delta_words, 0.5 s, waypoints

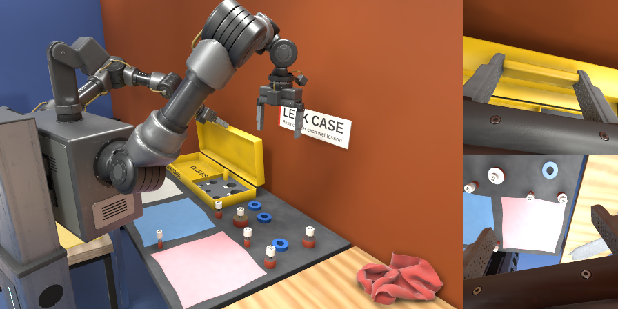R 134 247 896, 0 100 0, 78 0 -63, 110. L -46 361 1415, 71 56 44, 52 0 -85, 80. Base. Camera 1427, 0 34 94, 100 -1 0

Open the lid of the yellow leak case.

R right 0 L right 37 away 23 tipaway 4 tipright 6 close 6 B500500500
